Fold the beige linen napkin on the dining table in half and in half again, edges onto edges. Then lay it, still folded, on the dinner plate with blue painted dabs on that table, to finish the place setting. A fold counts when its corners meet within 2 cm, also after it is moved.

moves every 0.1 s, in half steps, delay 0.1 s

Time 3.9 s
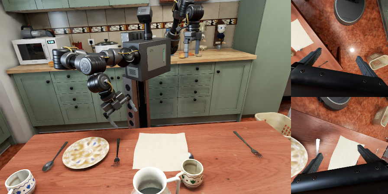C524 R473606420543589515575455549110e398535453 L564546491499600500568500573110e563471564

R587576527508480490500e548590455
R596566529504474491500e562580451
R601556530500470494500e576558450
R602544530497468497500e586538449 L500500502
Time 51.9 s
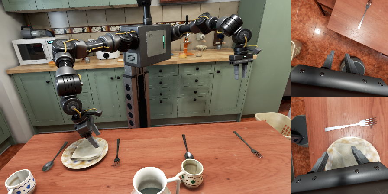C524 R438622404531594514524506403075e402526448 L626576466507599486403504478033e594505534

hold
hold
hold
R515514502505502495500
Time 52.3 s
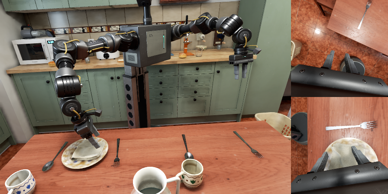C524 R438623404532594514528505404075e403527447 L626576466507599486403504478033e594505534

R526528504510504491500
R525532502510504491500
R513528501507502494500
R504522501
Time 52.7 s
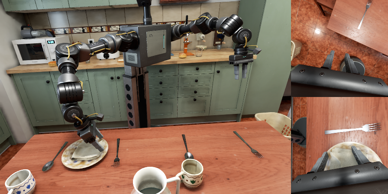C524 R442628404537591519526509404075e406531445 L626576466507599486403504478033e594505534

R500516502
R499514502
R499512502
hold
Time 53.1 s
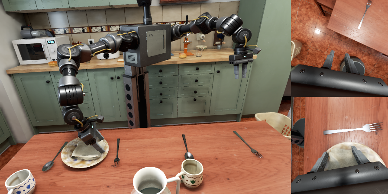C524 R442629404538591518526509404075e407533444 L626576467507599486403504478033e594505534

hold
R499510502
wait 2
R500510502500500500495
R500508500498500500491
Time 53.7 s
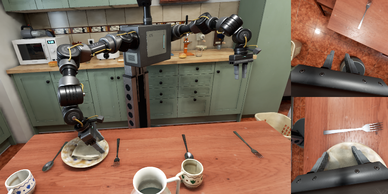C524 R442630404538591518526508404075e407533445 L626576466507599486403504478033e594505534

R500508498
R501508498500500500491
R503510497
R503510497502500501495
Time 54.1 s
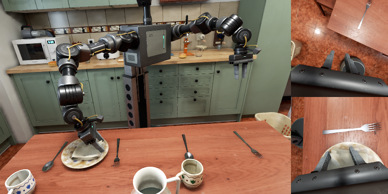C524 R442630403539591516526506404060e406532445 L626576466507599486403504478033e594505534

R503510495500500502500
R503510495
hold
R504510493
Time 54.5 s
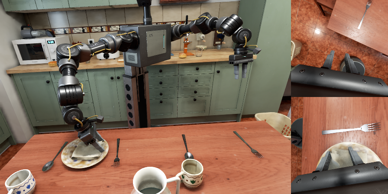C524 R442630403538591516526506404055e407532445 L626576467507599486403504478033e594505534

hold
hold
hold
R502500500500500500516
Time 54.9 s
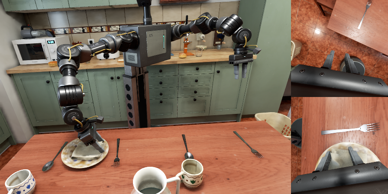C524 R443630402538591516526506404055e407533445 L626576466507599486403504478033e594505534

R504486501
R511464501
R521448503500498502519
R530450505496500516500
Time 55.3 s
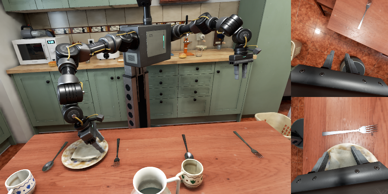C524 R444627402539591516526506404071e406531445 L626576466507599486403504478033e594505534

R540464511492502533500
R551480514489502548500
R555490515487502553500
R546494511489502544500e555516465
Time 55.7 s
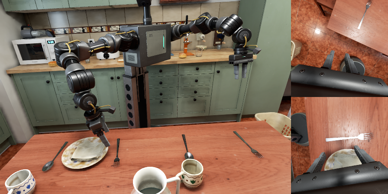C524 R451619404520597511524507403090e407529444 L626576466507599486403504478033e594505534

R535496510490502534500
R529498509494502526500e554502470
R526500512496502524500e556486469
R529496509494502524500e561472470
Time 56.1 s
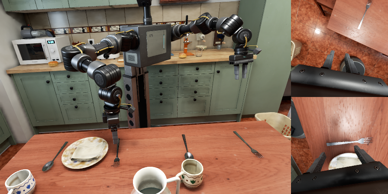C524 R459618406496600504521505402090e418532438 L626576466507599486403504478033e594505534

R538496511491502529500e587462461
R547498515491502537500e623458456
R552496518490502542500e657454460 Le500500500
R561496522488502550500e701458472
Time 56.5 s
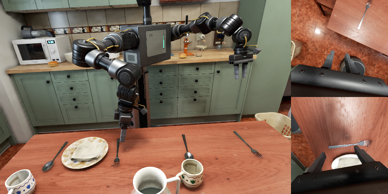C524 R466618408477597500518504402090e437525430 L626576466507599486403504478033e594505534

R568494524487504553500e723468491
R548496517490502535500e663484506
R518496508496500516500e564498507
Re511502501
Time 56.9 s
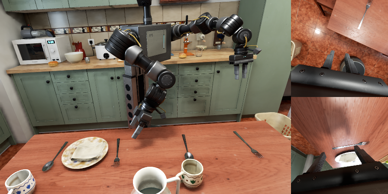C524 R478617412446584493515501401090e475518427 L626576466507599486403504478033e594505534

hold
hold
R510502489500500500520e511494501
R514500482e524488504
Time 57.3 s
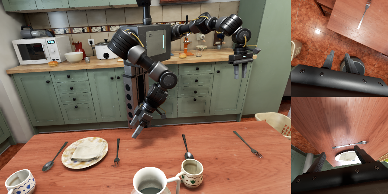C524 R478617412444582492515501401090e476519427 L626576466507599486403504478033e594505534

R510498483e517488504 L500500500
Re509498502
hold
R500500500 L500498500
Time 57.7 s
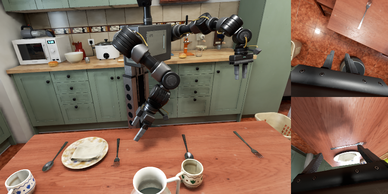C524 R481617410443582492515501401110e480517428 L626577466507599486403504478033e594505534

hold
hold
hold
hold
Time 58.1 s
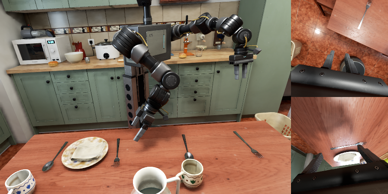C524 R481617410444582492515501401110e480517428 L626576466507599486403504478033e594505534

R467504492498512478460
R435508481497522455460
R416510478495528441460
R416512478495528439460e267524532
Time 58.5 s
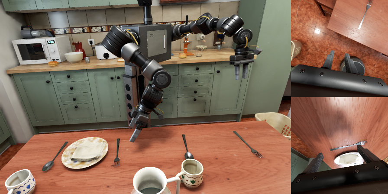C524 R475617408455589495508498400100e464515427 L627577466507599486403504478033e594505534

R420512477493528442460e275552557
R421508475494528444466e300558576
R419506475494528444500
R417510476494528444500
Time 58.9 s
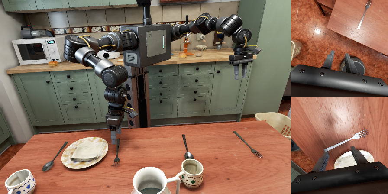C524 R458620403494600496487496401070e419522437 L626576466507599486403504478033e594505534

R418512477494528444500
R424510478494526446500
R453504487496516466500
R482500494497506486500 L502500501
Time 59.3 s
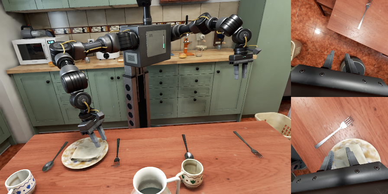C524 R442622398532594490467501406037e395529455 L626576466507599486403504478033e594505534

hold
hold
hold
hold
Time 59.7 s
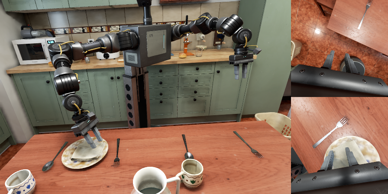C524 R440622397537592488464502407037e392530458 L626576466507599486403504478033e594505534

R513512501498502500500
R527522499496504501500
R529526501495504503500e513490484
R523524500495502503500e514488484
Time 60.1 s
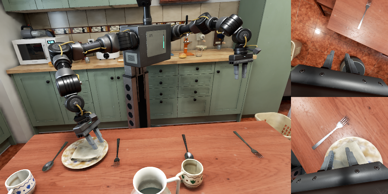C524 R442624397537592486463501407037e393530457 L626576466507599486403504478033e594505534

R511522501e512492489
R504516499e509496494
R498514500e507498494
R498514500e507498494
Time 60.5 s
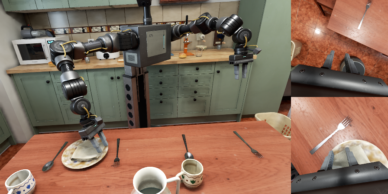C524 R445628397535592484462498407037e396528454 L626576466507599486403504478033e594505534

Re505498495
hold
R498504500500500500497
R498504500
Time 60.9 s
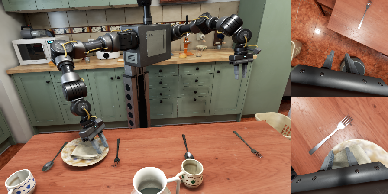C524 R445630397535592484462498407038e397528453 L626576466507599486403504478033e594505534

hold
hold
hold
hold
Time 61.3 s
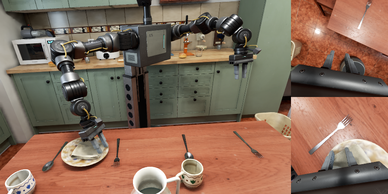C524 R445630397536592484462498407035e397528453 L626576466507599486403504478033e594505534

hold
R498496500
R498488500
R496492501502500500500
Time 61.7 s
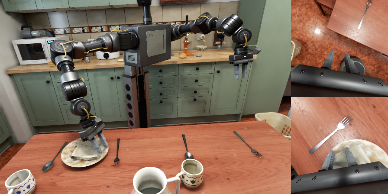C524 R445629397535592484462498407034e396528453 L626576466507599486403504478033e594505534

R497500503504500499500
R497508503
R498514500
R498514500
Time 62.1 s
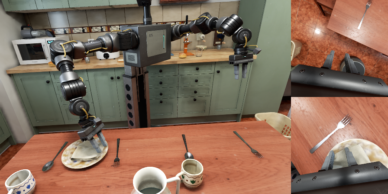C524 R444629397536592485462500407035e396528453 L626576466507599486403504478033e594505534

hold
hold
hold
hold
hold
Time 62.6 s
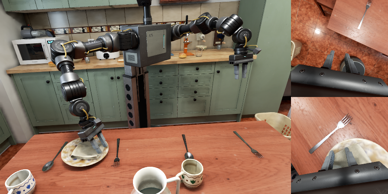C524 R444630397536592485462500407035e397528453 L626576466507599486403504478033e594505534

hold
hold
R498508500506500499500
R498508500512500497500
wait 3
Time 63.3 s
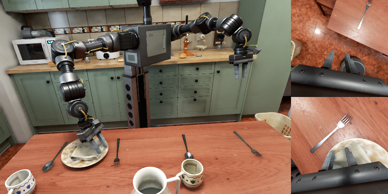C524 R444630397538592489462505408034e398528452 L626576466507599486403504478033e594505534

R498510500493500504500
R499510502485500506500
R499508502487500505500
hold
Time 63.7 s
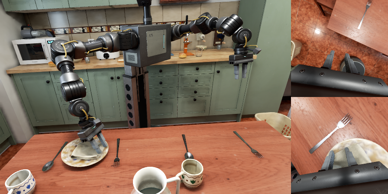C524 R444630397536592485462499407035e397528453 L626576466507599486403504478033e594505534

hold
hold
hold
R498508500493500504500
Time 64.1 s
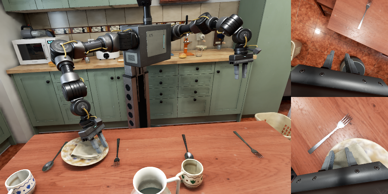C524 R444630397535592482462497408034e396528454 L626576466507599486403504478033e594505534

R498508500487500505500
hold
R496506499497500503500
hold
